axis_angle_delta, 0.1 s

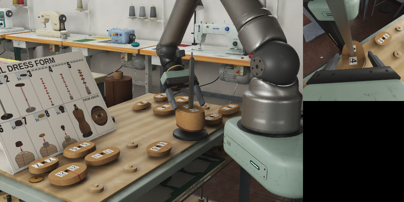R 144 -329 115, -12 70 -71, 99 17 -1, 91. Base. Camera 580 881 492, -24 -93 -27, -97 25 -1

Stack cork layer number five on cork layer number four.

position: 0.9 -1.7 1.5; rotation: -0.07 -0.02 -1.00 1.0
base: 0.0 0.0 0.0
